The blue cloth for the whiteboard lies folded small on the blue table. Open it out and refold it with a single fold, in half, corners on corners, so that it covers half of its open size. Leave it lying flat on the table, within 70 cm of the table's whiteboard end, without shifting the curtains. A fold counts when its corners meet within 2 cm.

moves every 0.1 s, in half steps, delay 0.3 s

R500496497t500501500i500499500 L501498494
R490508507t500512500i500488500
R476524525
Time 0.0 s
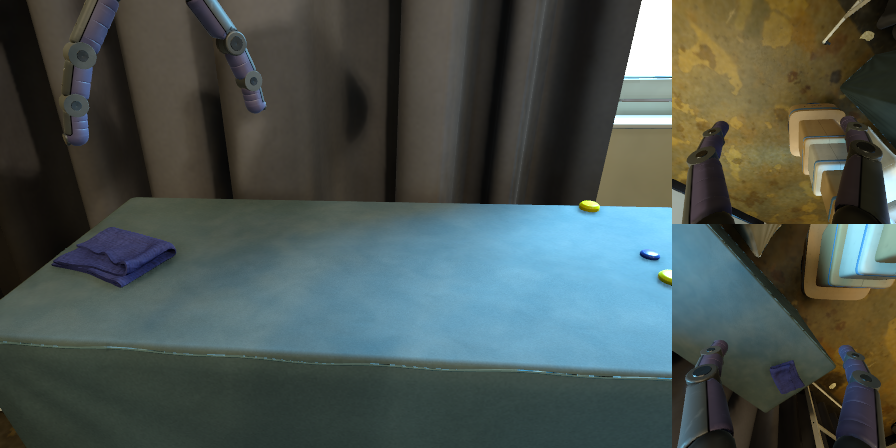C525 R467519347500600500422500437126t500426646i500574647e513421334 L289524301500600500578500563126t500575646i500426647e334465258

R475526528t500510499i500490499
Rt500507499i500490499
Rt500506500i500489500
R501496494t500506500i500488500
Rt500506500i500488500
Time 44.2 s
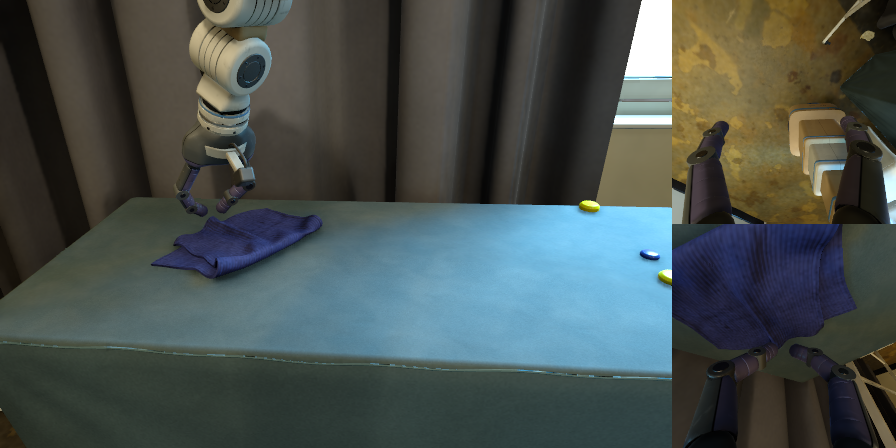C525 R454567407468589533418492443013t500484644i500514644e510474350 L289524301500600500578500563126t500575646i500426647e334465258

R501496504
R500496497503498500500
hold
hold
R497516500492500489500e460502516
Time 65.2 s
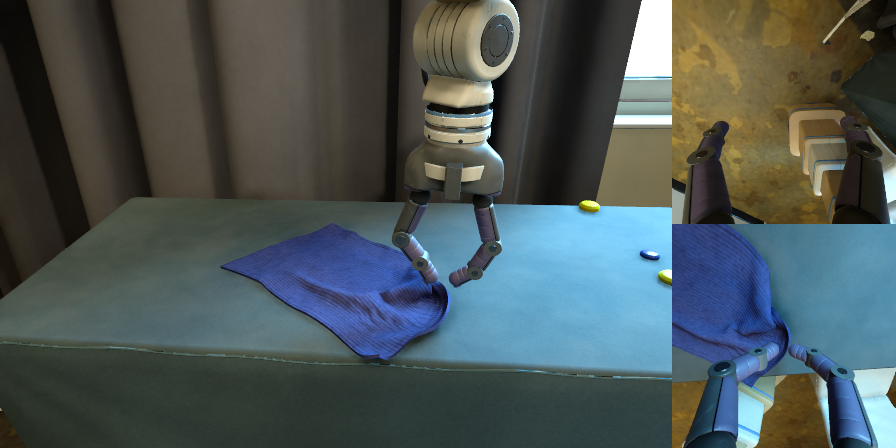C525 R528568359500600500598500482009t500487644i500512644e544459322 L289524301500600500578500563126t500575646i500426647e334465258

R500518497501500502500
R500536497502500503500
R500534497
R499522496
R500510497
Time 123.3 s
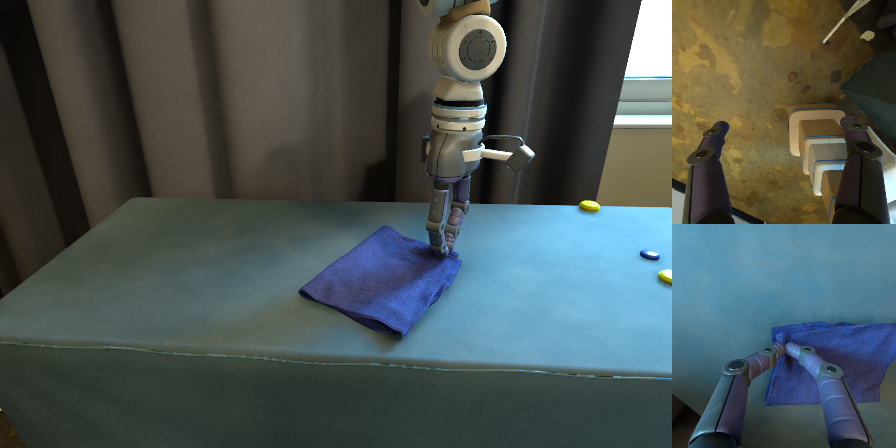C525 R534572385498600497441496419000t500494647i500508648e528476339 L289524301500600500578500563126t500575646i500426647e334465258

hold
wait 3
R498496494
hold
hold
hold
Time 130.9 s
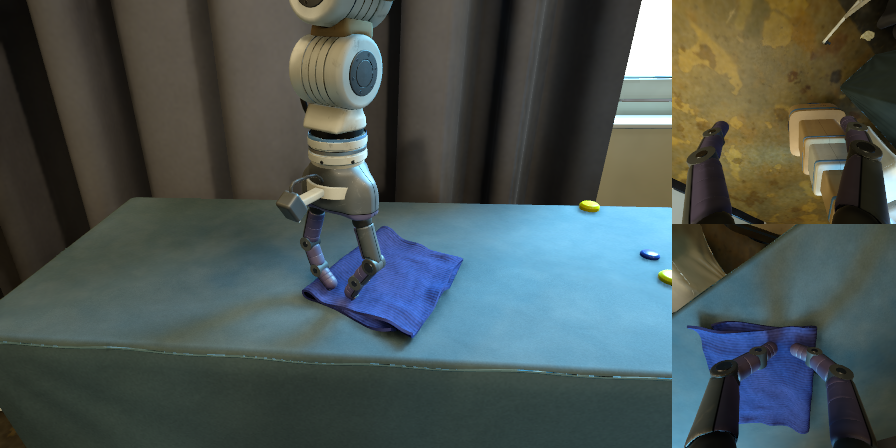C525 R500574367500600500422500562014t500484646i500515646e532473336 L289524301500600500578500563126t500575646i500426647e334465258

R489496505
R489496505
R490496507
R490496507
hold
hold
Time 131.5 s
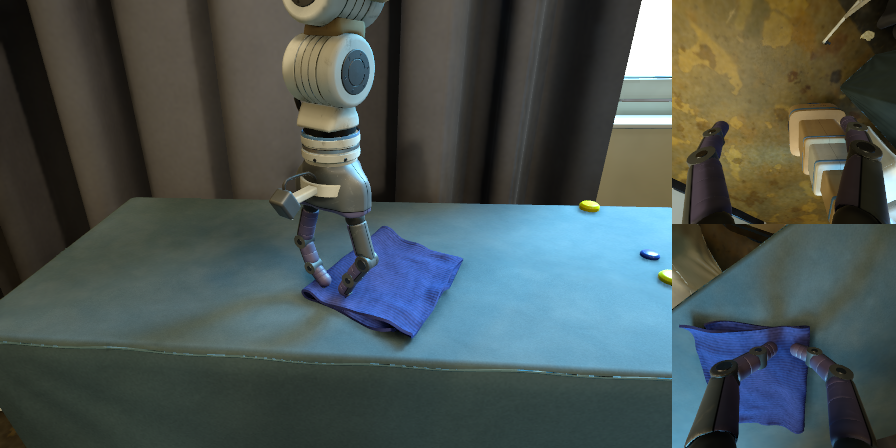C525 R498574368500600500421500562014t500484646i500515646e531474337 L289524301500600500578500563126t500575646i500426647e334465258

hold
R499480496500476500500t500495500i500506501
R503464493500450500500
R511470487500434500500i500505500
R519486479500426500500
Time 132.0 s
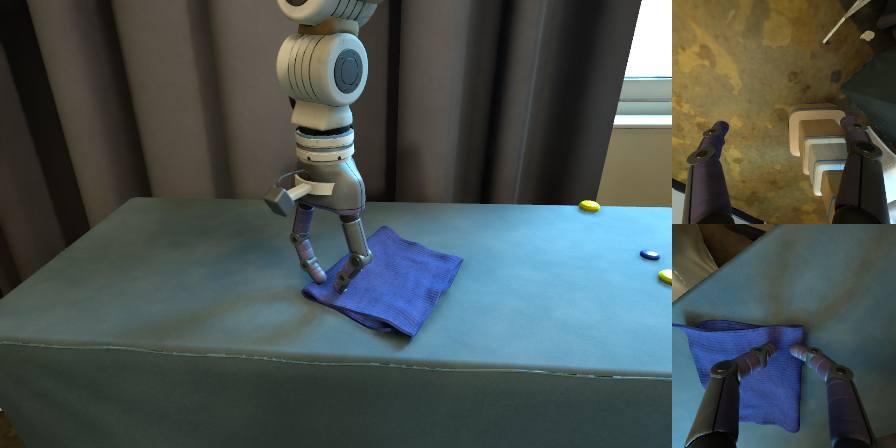C525 R497574369500600500421500562014t500484646i500515646e530475338 L289524301500600500578500563126t500575646i500426647e334465258

R523496474500424500500
R525496472500422500500
R523494474500424500500
R523494474500424500500
R523496474500424500500
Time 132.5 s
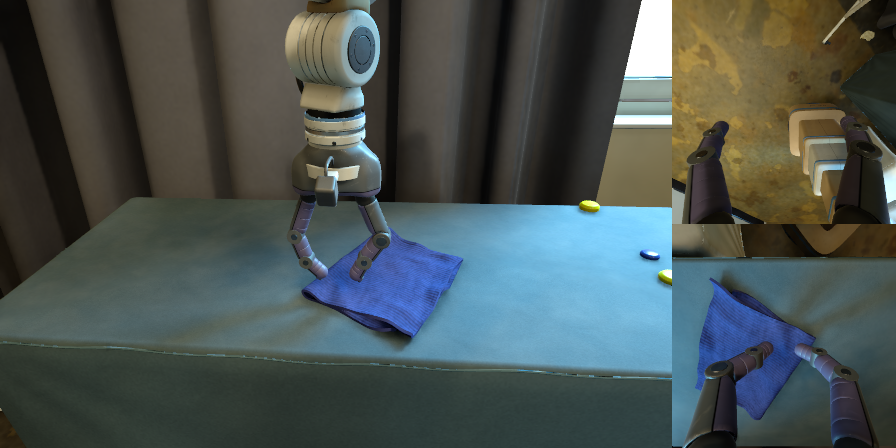C525 R500569366500600500400500508024t500479646i500520647e533470335 L289524301500600500578500563126t500575646i500426647e334465258

R523496474500424500500
R523494474500422500500
R522494476500428500500
R513496483500456500500
hold
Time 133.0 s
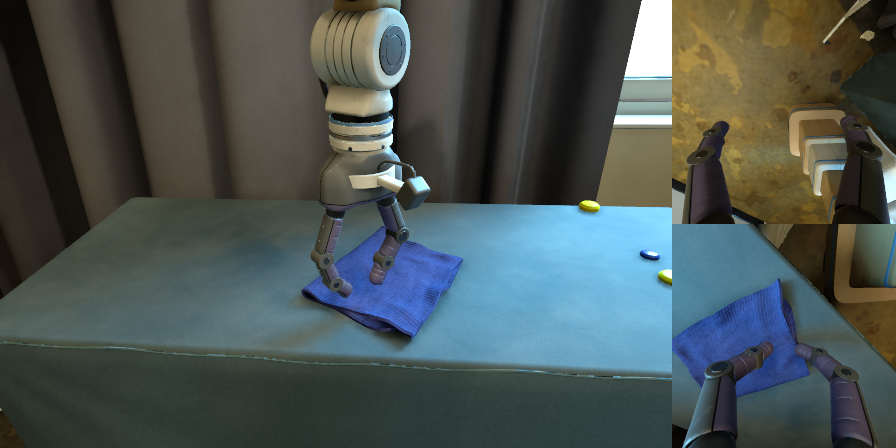C525 R506569359500600500419500442025t500479646i500521646e537463332 L289524301500600500578500563126t500575646i500426647e334465258

hold
R500496497500500500500
hold
R500500497
R500514497
R500528497
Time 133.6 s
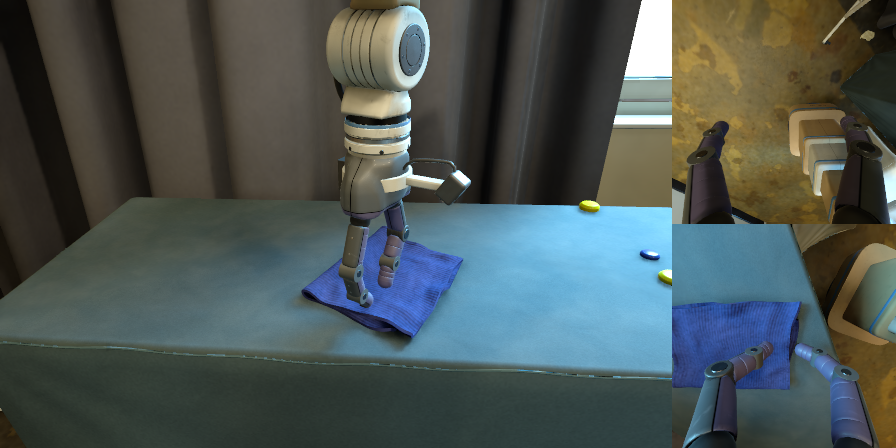C525 R509569356500600500444500417025t500479646i500521646e538460330 L289524301500600500578500563126t500575646i500426647e334465258

R499526498
R499518498
hold
hold
hold
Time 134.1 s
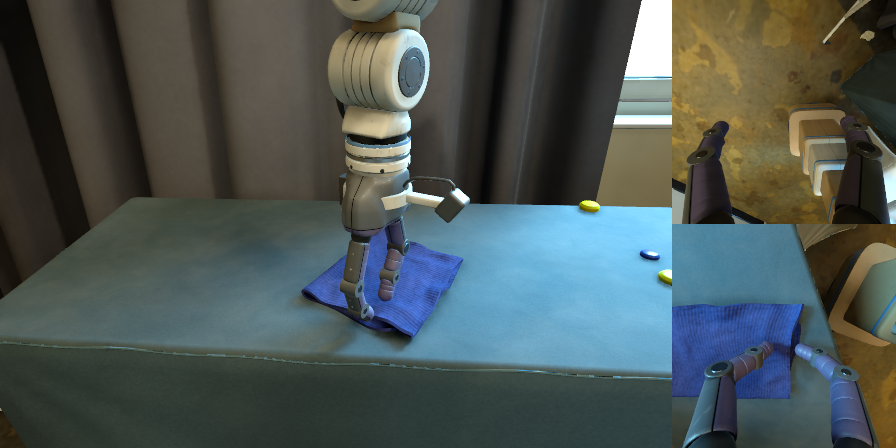C525 R509573356500600499444499417025t500479646i500521646e537463331 L289524301500600500578500563126t500575646i500426647e334465258

Rt500505500i500495500
hold
Rt500506500i500495500
Rt500506500i500495500
Rt500506500i500495500
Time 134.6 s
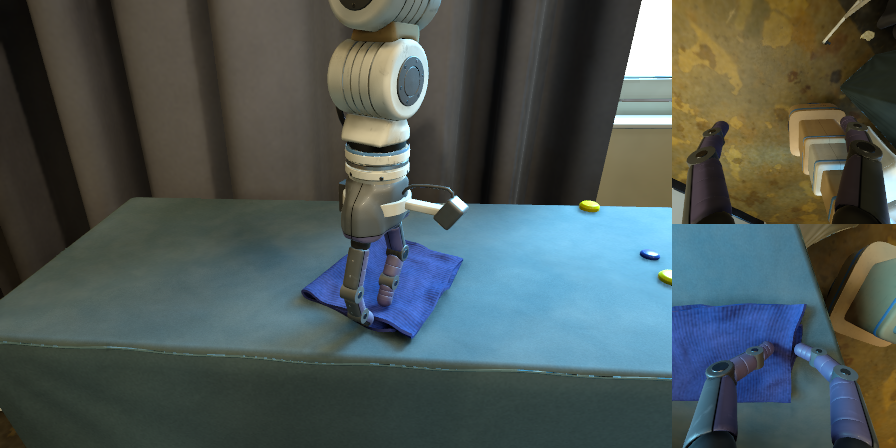C525 R509575357500600500444500417020t500482646i500519647e537464331 L289524301500600500578500563126t500575646i500426647e334465258

Rt500506500i500495500
Rt500506500i500495500
Rt500506500i500495500
Rt500506499i500495500
Rt500507499i500494499
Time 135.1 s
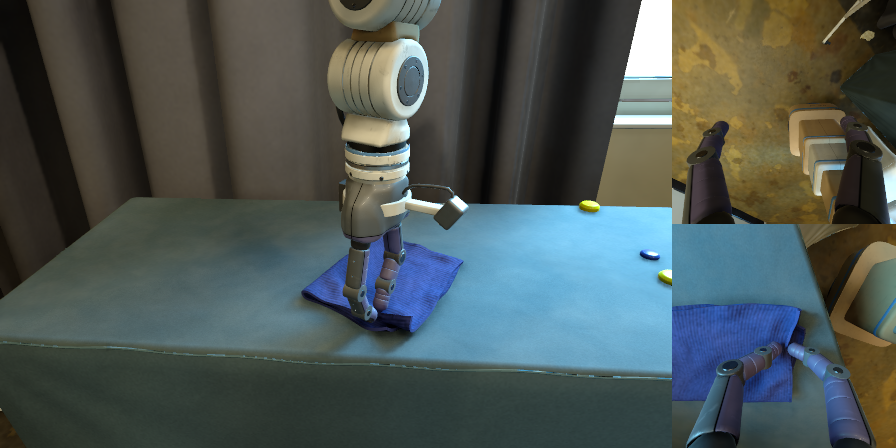C525 R509575357500600500444500417005t500490647i500512647e537464331 L289524301500600500578500563126t500575646i500426647e334465258

Ri500493499
Rt500503498i500496498
Rt500516492i500477489
Rt500527483i500461475
Rt500535475i500453462
R500498497t500531477i500456464
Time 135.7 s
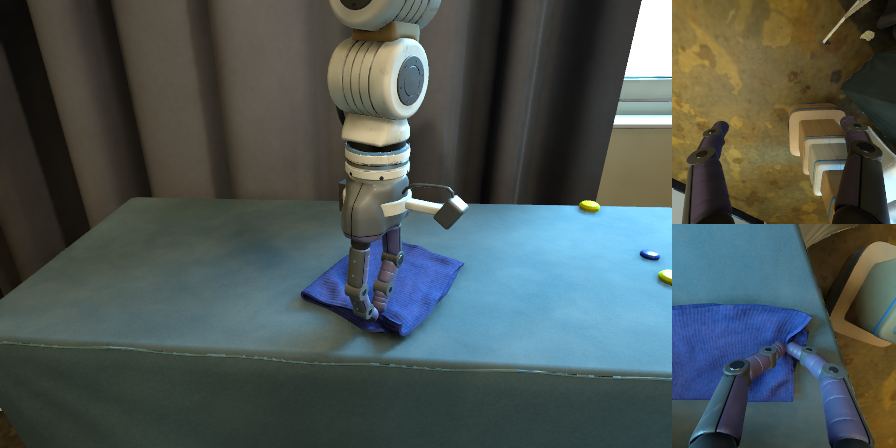C525 R509575357500600500444500417000t500494647i500510648e537464331 L289524301500600500578500563126t500575646i500426647e334465258

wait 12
R498490497
R494478499
R496476501
hold
hold
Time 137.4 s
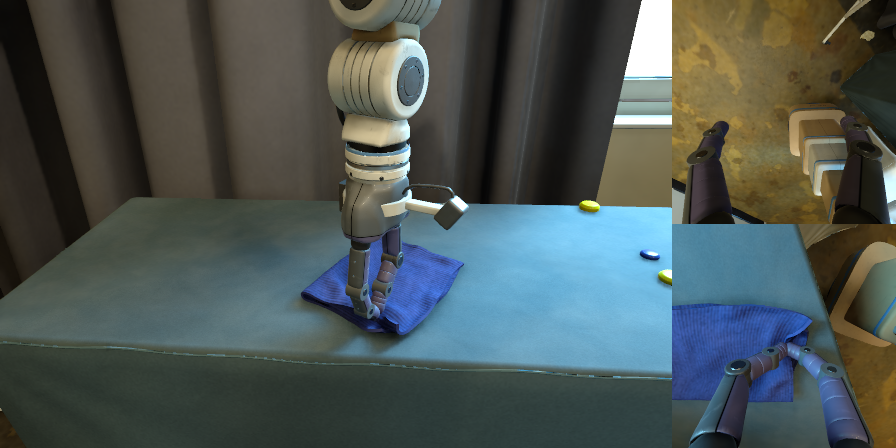C525 R509574356500600499444500417000t500498645i500507647e537464331 L289524301500600500578500563126t500575646i500426647e334465258

hold
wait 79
R494496499
R490496503
R490496503
R490496503
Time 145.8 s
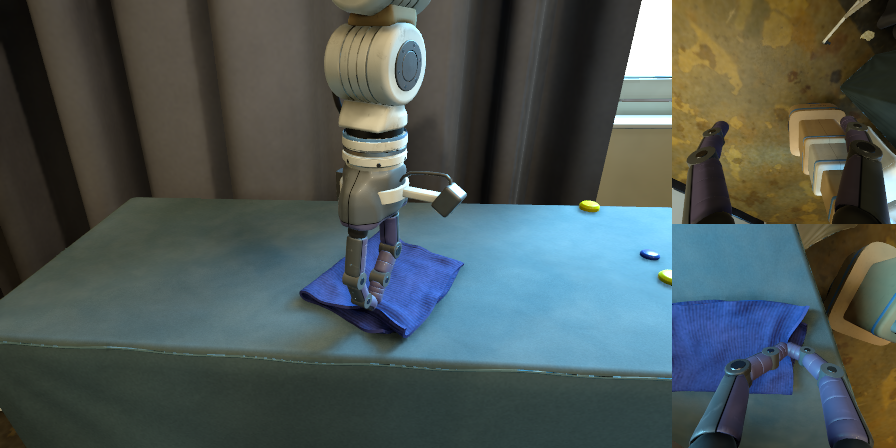C525 R509572357500600500444500417000t500498645i500507647e537462331 L289524301500600500578500563126t500575646i500426647e334465258

R490498503
R490500503
R490500503t500517488i500469480
R492500503t500513491i500475485
Rt500511492i500478487
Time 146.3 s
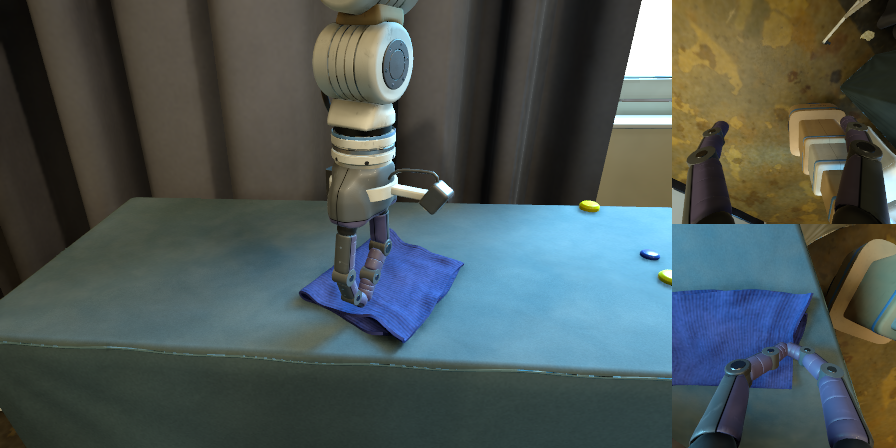C525 R506572358500600499444500417000t500498645i500507647e537465332 L289524301500600500578500563126t500575646i500426647e334465258

Rt500509494i500483490
Rt500503498i500493497
Rt500500499i500498499
R502496496t500500499i500499499
R513490488t500497499i500501499
R529484479501502502500t500492500i500507500
R540486474501508502500t500489501i500510501e519468479
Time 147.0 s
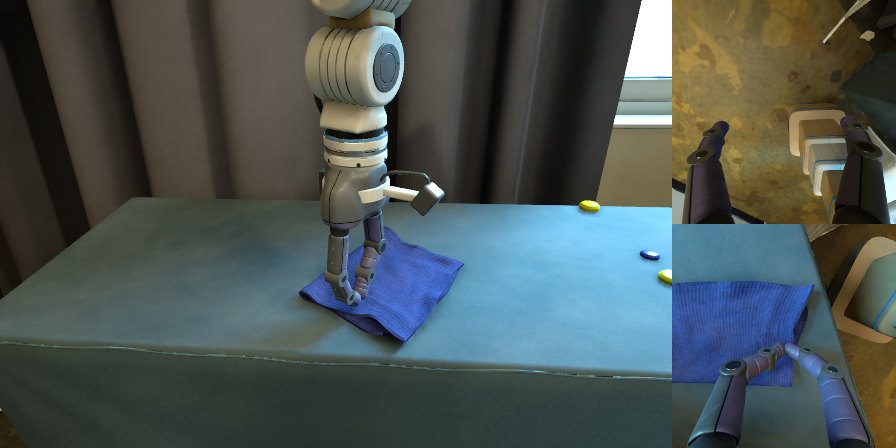C525 R504572359500600500444500417000t500494645i500507646e536466333 L289524301500600500578500563126t500575646i500426647e334465258

R545492470500510500500
R547496469500512500500t500497501i500504501
R547500469500512500500
R528512480500508500500t500501500i500499500
R510520490t500501500
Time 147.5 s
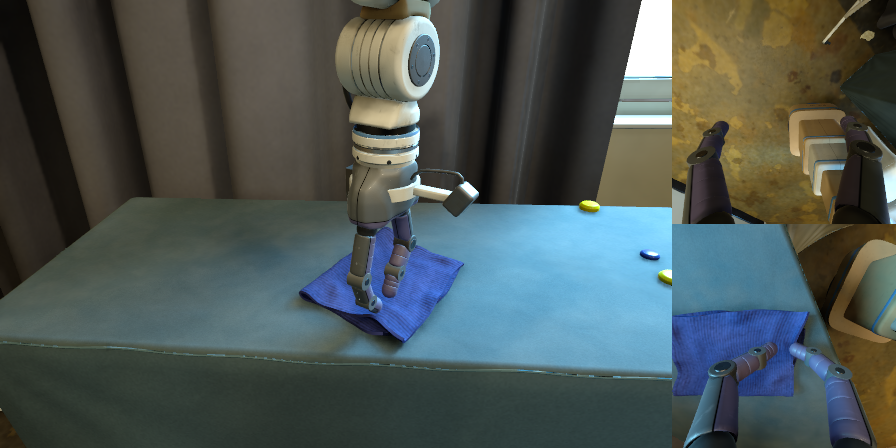C525 R512570354500600500440500420015t500483645i500515647e539459329 L289524301500600500578500563126t500575646i500426647e334465258

R500522497t500501500
R499516498t500501500
R500508497t500501500
Rt500503499i500493498
Rt500508497i500486495
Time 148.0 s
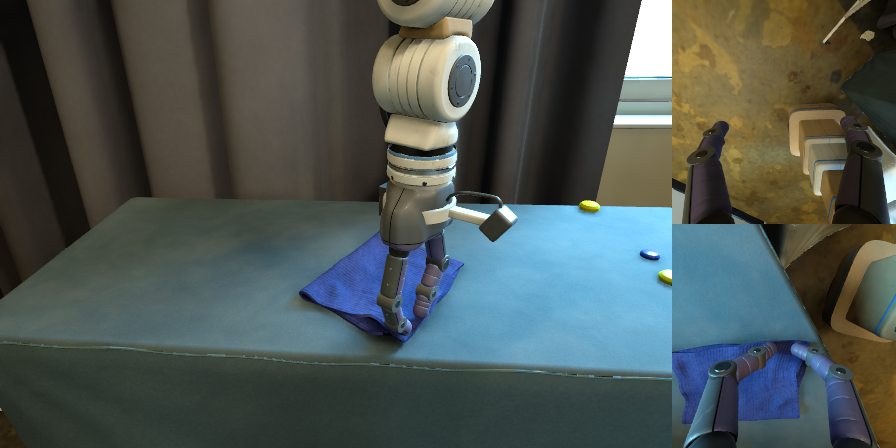C525 R518574351500600500435499424015t500484646i500516647e540458328 L289524301500600500578500563126t500575646i500426647e334465258

Rt500513495i500479491
Rt500510496i500485493
Rt500504499i500494498
Rt500502500i500497500
Rt500501500i500499500
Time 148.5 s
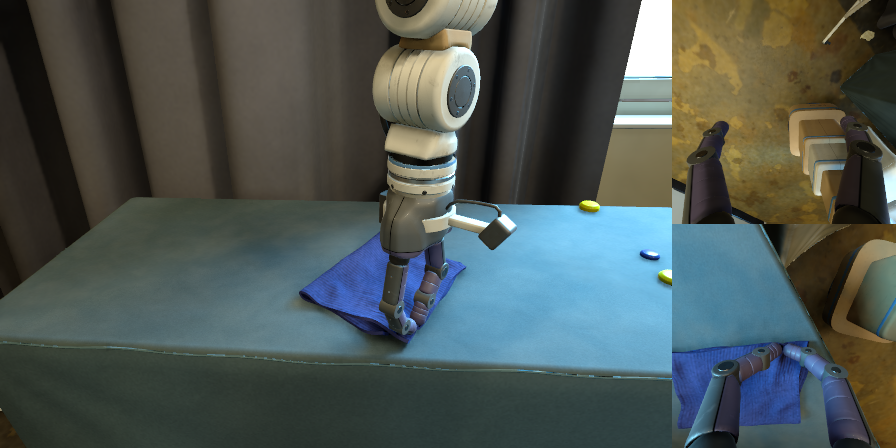C525 R518576351500600500435500424000t500490644i500505643e540459328 L289524301500600500578500563126t500575646i500426647e334465258

R496496498t500500501i500500501
R492498499i500501501
R487498499i500502501
R486498501
R486498501
R487498499t500499501i500501501
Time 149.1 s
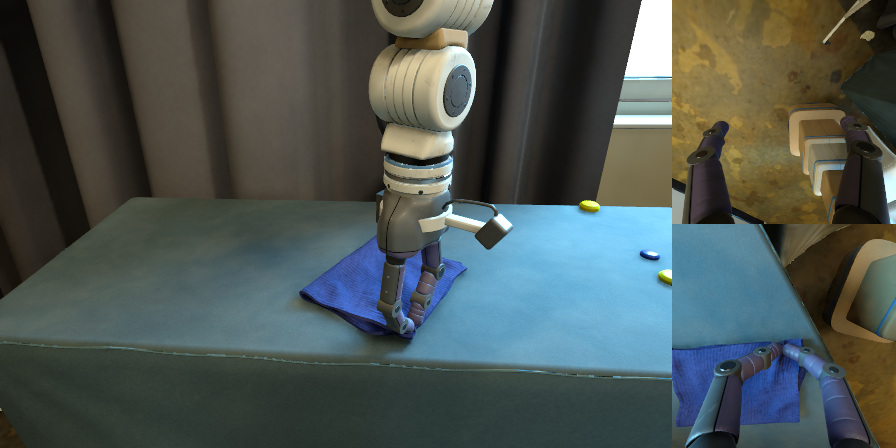C525 R517576351500600500435500424000t500490645i500506645e540459328 L289524301500600500578500563126t500575646i500426647e334465258

R490498497
Ri500501501
hold
hold
Rt500504499i500496499
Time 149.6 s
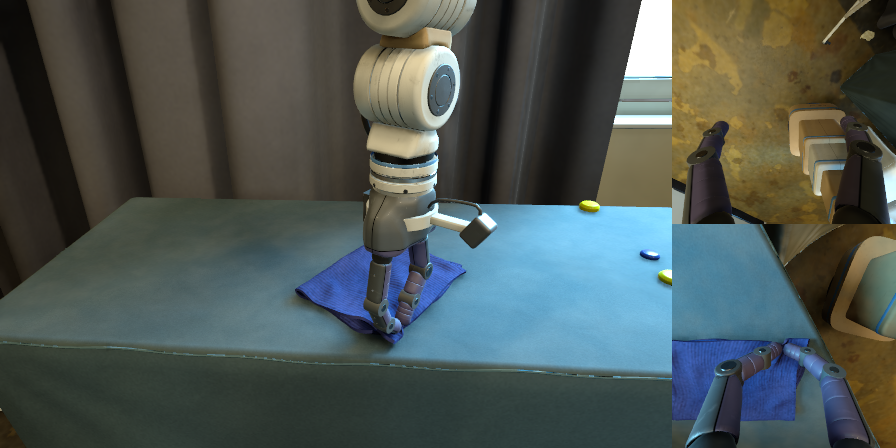C525 R514575351500600500435500424001t500489646i500507645e539461329 L289524301500600500578500563126t500575646i500426647e334465258

Rt500514494i500482491
Rt500524486i500468478
Rt500530480i500460468
R500498497
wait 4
R499492498
R498488501
R497488502
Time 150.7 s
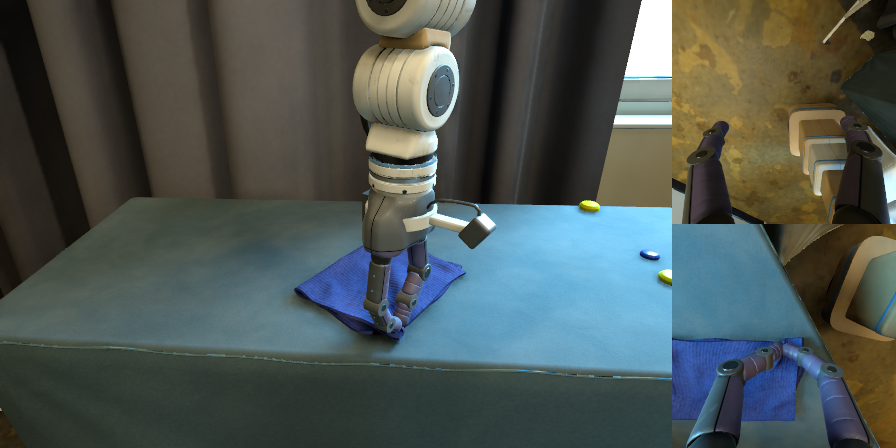C525 R514576351500600500435500424000t500492645i500504645e539461329 L289524301500600500578500563126t500575646i500426647e334465258

R495492504i500462470
R495494506
R493496507
hold
hold
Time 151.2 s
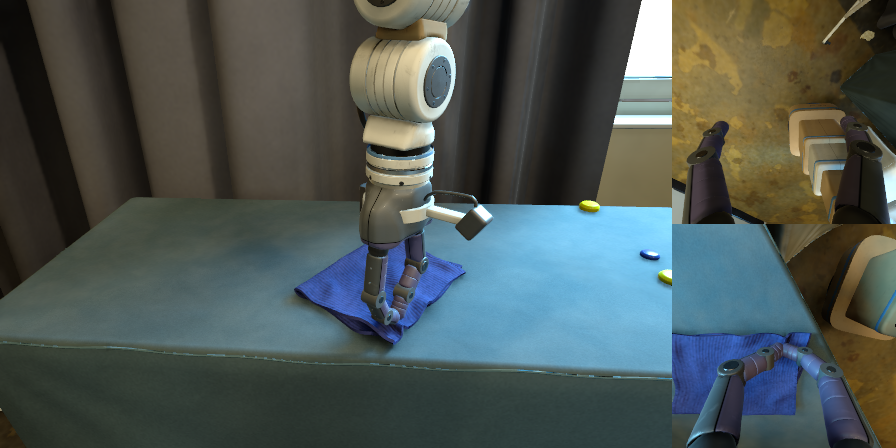C525 R514574352500600500435500424000t500494644i500503644e539460329 L289524301500600500578500563126t500575646i500426647e334465258

hold
R501492494t500523485i500467475
R501486492t500507495i500488491
R500486490t500488501i500513501
R499486488t500482502i500521503
R501490487
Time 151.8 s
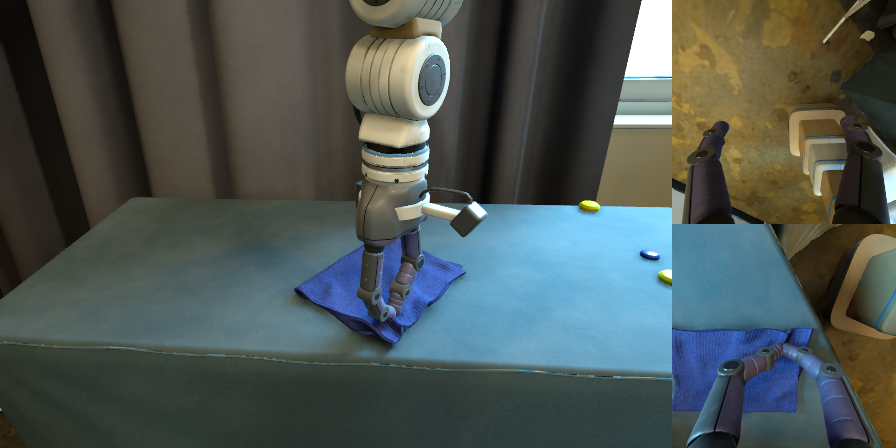C525 R513574353500600500435500424000t500493644i500503644e539461329 L289524301500600500578500563126t500575646i500426647e334465258

R499492486t500492501
R501494484
R502492486
R499492486
R499494486t500501500i500499500
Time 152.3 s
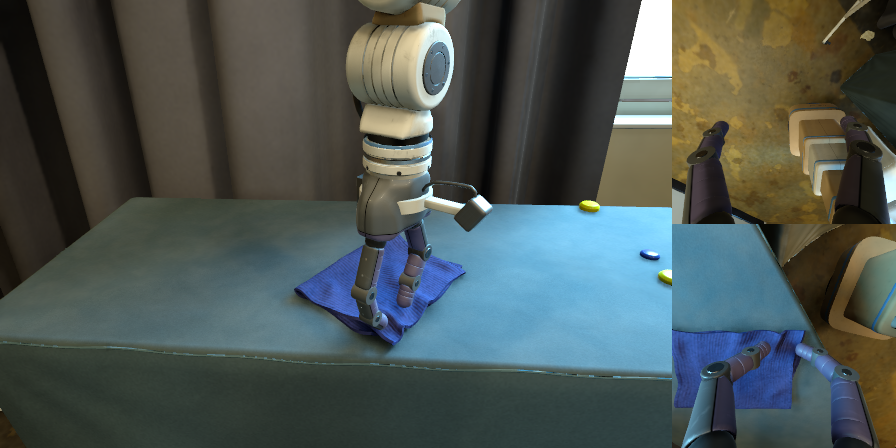C525 R513571350500600500435500424030t500476646i500522647e540458328 L289524301500600500578500563126t500575646i500426647e334465258

hold
hold
hold
R503504500500508500500
R505512504500514500500
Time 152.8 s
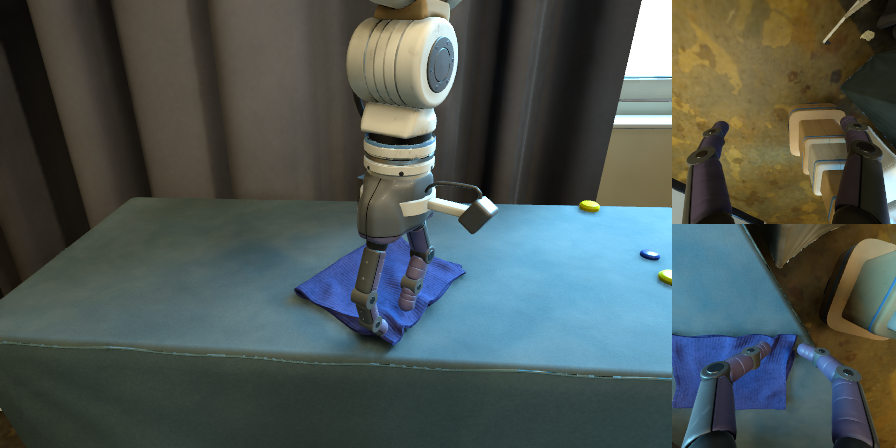C525 R513570348500600500435500424030t500476646i500523647e540456327 L289524301500600500578500563126t500575646i500426647e334465258

R504516505500514500500
R502514503502512499500
R500512500
R499510498
hold
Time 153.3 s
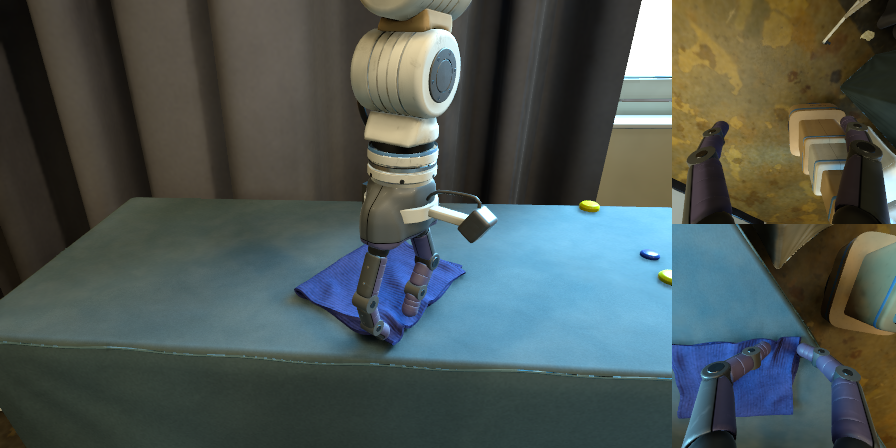C525 R514573349500600499430499429029t500477646i500523647e540458328 L289524301500600500578500563126t500575646i500426647e334465258

R500500497
R500498497
hold
Rt500504501i500495500
R502498499t500504500
R502498499t500505500i500494500
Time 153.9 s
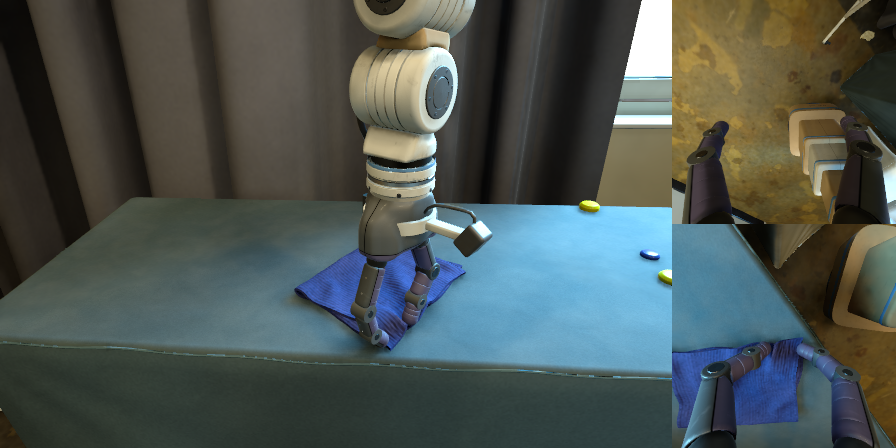C525 R514576349500600500428500431029t500477646i500523647e539460329 L289524301500600500578500563126t500575646i500426647e334465258

R502498499t500506500i500494500
R503498500i500494500
R503498500t500506500i500494500
R503498500t500506500i500494500
R503500500t500506500i500494500
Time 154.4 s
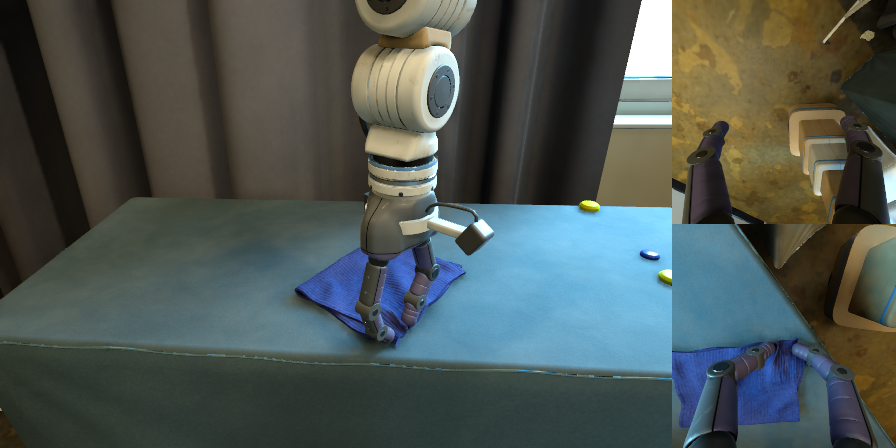C525 R514575350501600500428501431017t500482646i500516647e539460329 L289524301500600500578500563126t500575646i500426647e334465258

R503500500t500506500i500494500
R503500500t500507499i500494499
R503500500t500501499i500493499
R503500500t500503499i500497499
R503500500t500515493i500479489
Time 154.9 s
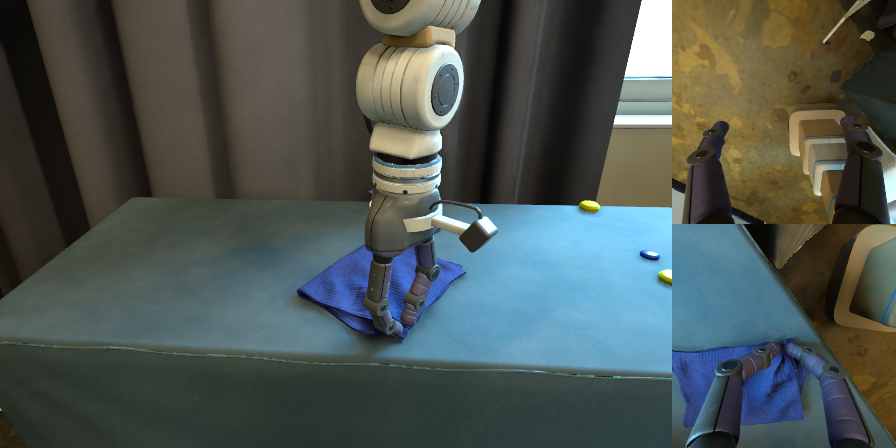C525 R516575351501600500428501431004t500488647i500509648e539460329 L289524301500600500578500563126t500575646i500426647e334465258

R503500500t500526486i500464476
Rt500533478i500454463
hold
R502498499
R502492499
R500486500
R499488498
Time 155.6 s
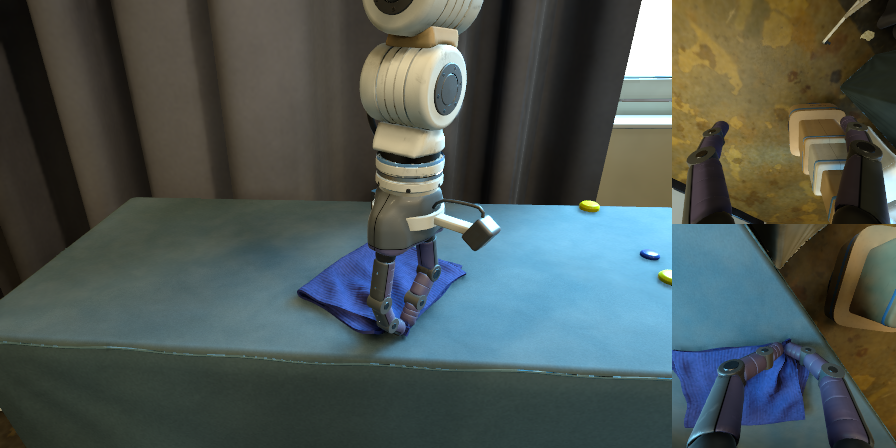C525 R516575351500600500428500431000t500492646i500508647e539460329 L289524301500600500578500563126t500575646i500426647e334465258

hold
hold
hold
R498496501
R495496506
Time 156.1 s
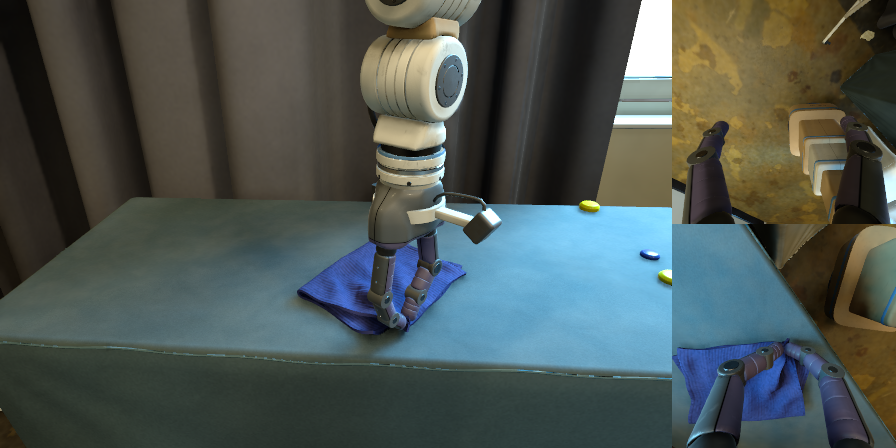C525 R516574351500600500428500431000t500492646i500508647e540459328 L289524301500600500578500563126t500575646i500426647e334465258

R493496507
R493498507
R495498506
R495496506
R493496507
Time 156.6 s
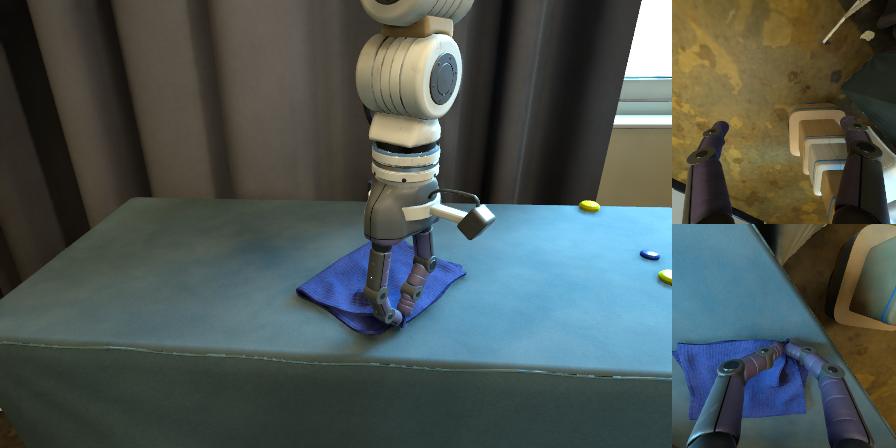C525 R515574353500600500428500431000t500492646i500508647e539459328 L289524301500600500578500563126t500575646i500426647e334465258

R494496505
R497498502
hold
R499496498
hold
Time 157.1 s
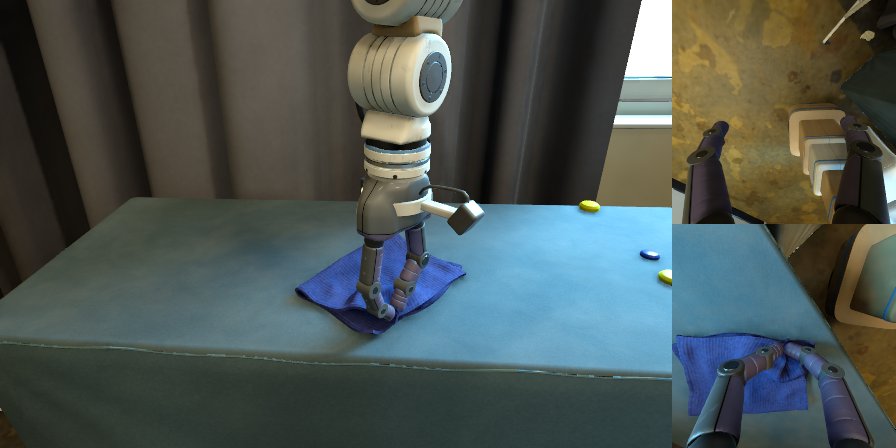C525 R514574355500600500428500431000t500492646i500508647e539461329 L289524301500600500578500563126t500575646i500426647e334465258

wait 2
R499486498
R497474502
R494468505
R494468505
R492470506
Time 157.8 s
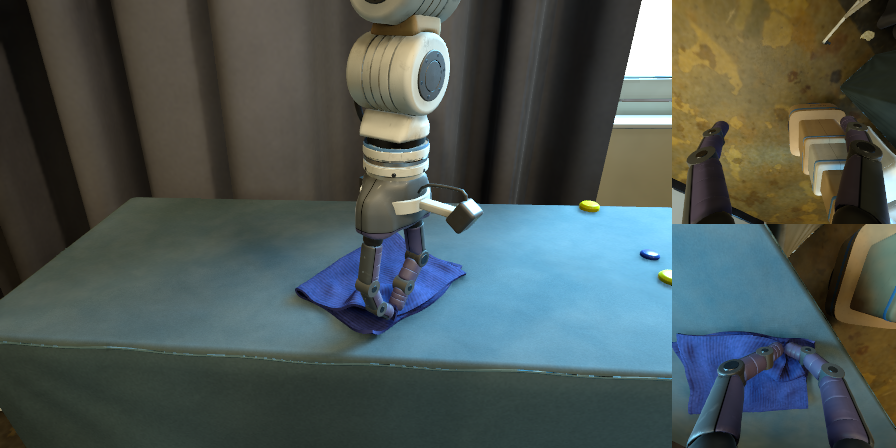C525 R513573355500600500428500431000t500492646i500508647e539461329 L289524301500600500578500563126t500575646i500426647e334465258

R490472507
R494480505
hold
hold
hold
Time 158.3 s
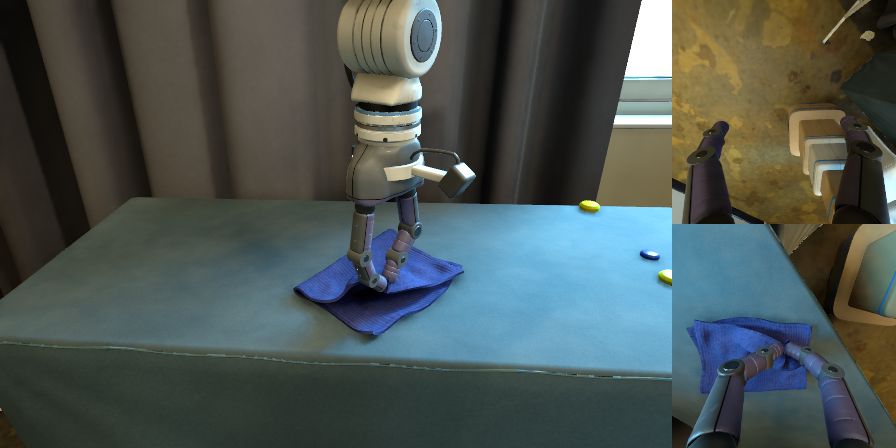C525 R511565358500600500428500431000t500492646i500508647e539458328 L289524301500600500578500563126t500575646i500426647e334465258

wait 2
R497484507
R496470518
R494466522
R494468522
R497478512
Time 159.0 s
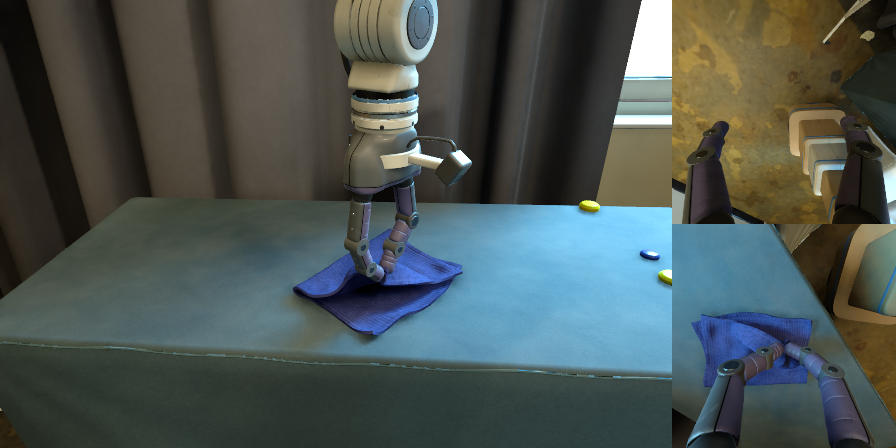C525 R511563359500600500428500431000t500492646i500508647e539458328 L289524301500600500578500563126t500575646i500426647e334465258

hold
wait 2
R501498494
R507508485
R514520475
R516526474
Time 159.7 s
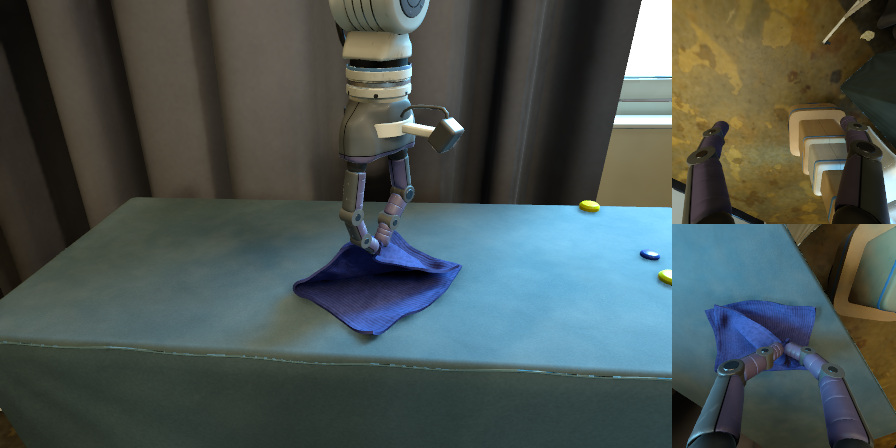C525 R510558363500600500428500431000t500492646i500508647e539458329 L289524301500600500578500563126t500575646i500426647e334465258

R514530475
R512530479
R509530481
R507528485
R506526488
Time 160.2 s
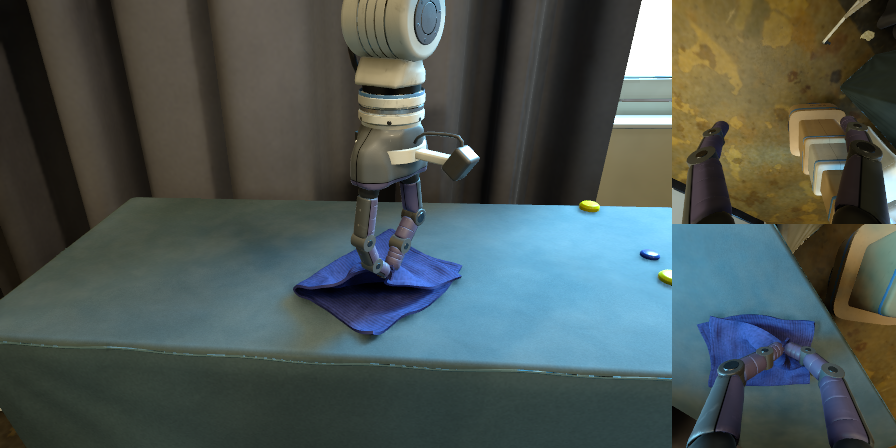C525 R513564358500600500428500431000t500492646i500508647e540457328 L289524301500600500578500563126t500575646i500426647e334465258

R505524489
R503520490
R501510494
R500500497
hold
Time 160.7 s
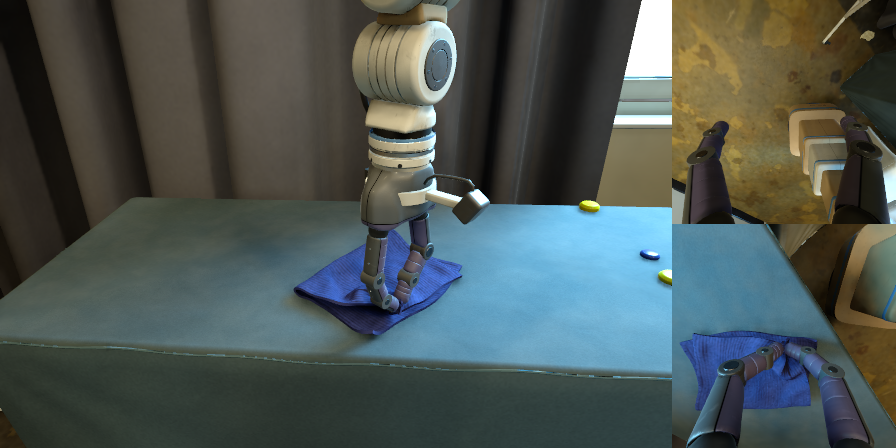C525 R515572355500600500428500431000t500492646i500508647e539460329 L289524301500600500578500563126t500575646i500426647e334465258

hold
Rt500528482i500459469
Rt500512492i500478486
Rt500492499i500504497
Rt500485501i500515500
Rt500484502i500518501
Rt500490501i500514501
Rt500497500i500505500
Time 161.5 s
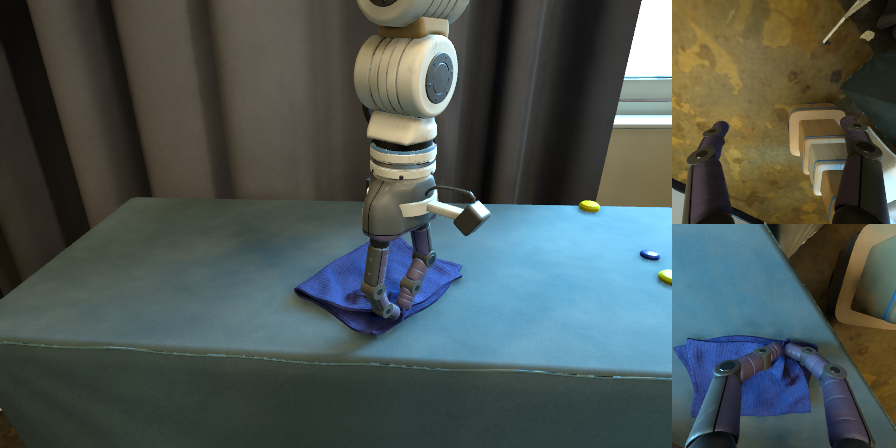C525 R515574355500600500428500431004t500488644i500509645e539461329 L289524301500600500578500563126t500575646i500426647e334465258

Rt500501500
hold
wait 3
R500488497
R500472497
R501460504
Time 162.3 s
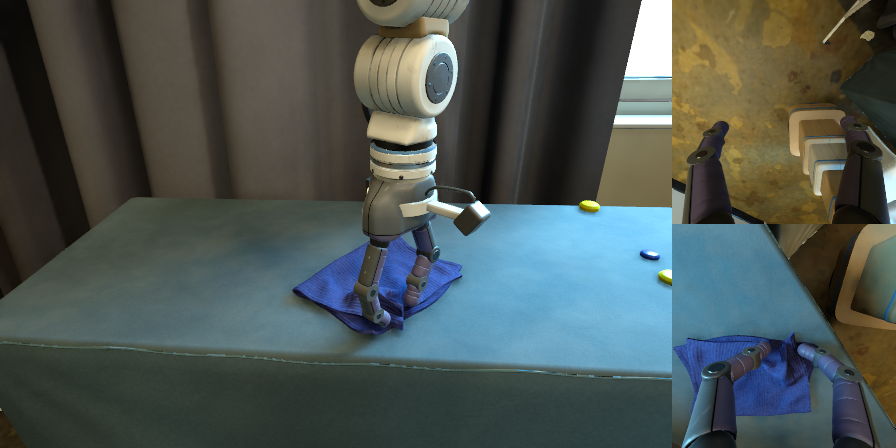C525 R515574355500600500428500431031t500476646i500524646e539461329 L289524301500600500578500563126t500575646i500426647e334465258

R501458514
R504458526
R504458536
R502464530
R502480513
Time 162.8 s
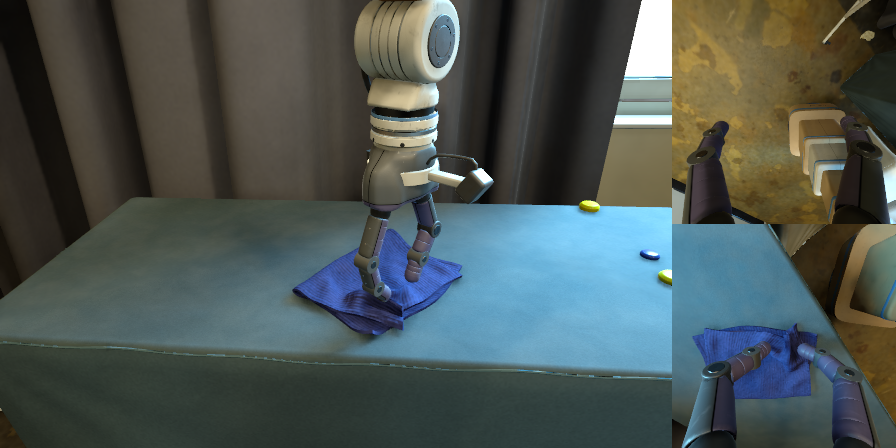C525 R515566357500600500428500431031t500476646i500524646e540457328 L289524301500600500578500563126t500575646i500426647e334465258

hold
R500498497500500500500
hold
hold
hold
R491500494501528502500t500493500i500506501
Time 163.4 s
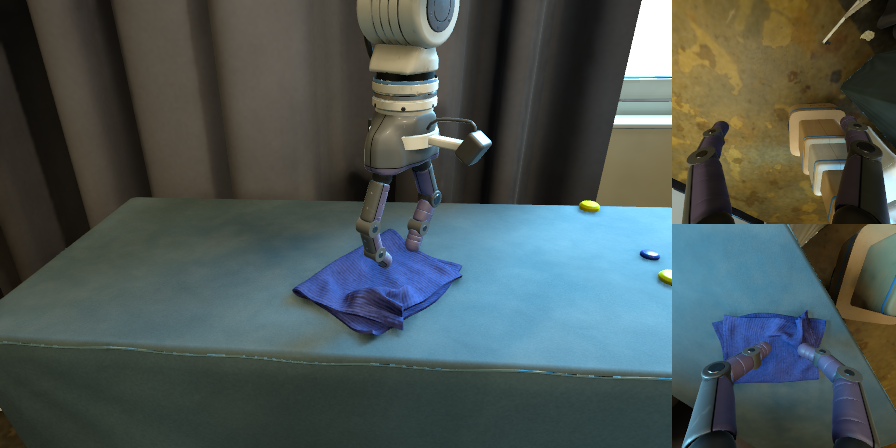C525 R516561363500600500428500431031t500476646i500524646e540456327 L289524301500600500578500563126t500575646i500426647e334465258

R481504491501554502500t500483500i500516501
R480506490500564500500
R480506490498566501500
R480504490501566502500
R480504490501568502500
R479506488501568502500
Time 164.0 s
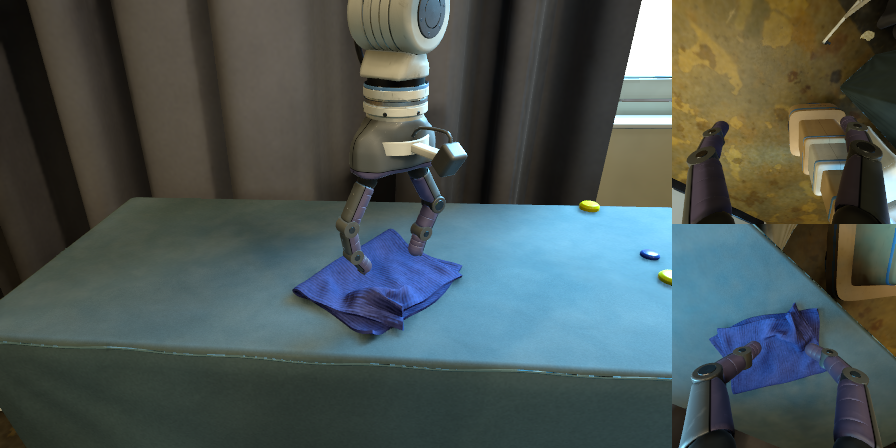C525 R513562362500600500410500457056t500463646i500535647e539457328 L289524301500600500578500563126t500575646i500426647e334465258

R480506490500566503500
R479504491500566503500
R479504491501566502500
R480504490501566502500
R482506488500564500500
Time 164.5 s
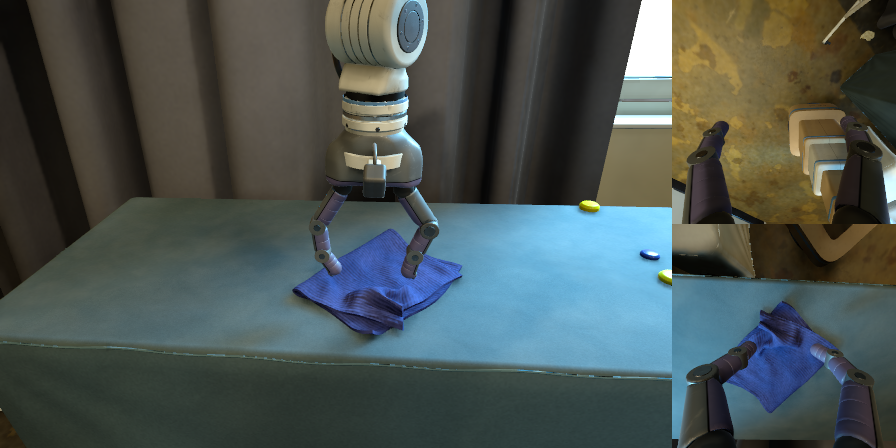C525 R508564360498600501401498517063t500460646i500539647e539459329 L289524301500600500578500563126t500575646i500426647e334465258

R483512490500556500500
R488516494501540502500
R494510495501522502500
hold
hold
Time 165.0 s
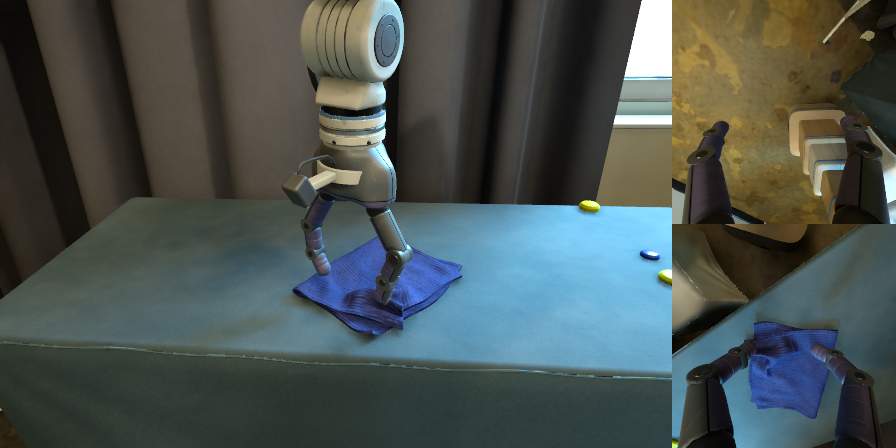C525 R503567358499600502427498568063t500460646i500539647e538462331 L289524301500600500578500563126t500575646i500426647e334465258

hold
R499514498501500502500
R499530498
R500530497501500502500
R500518497
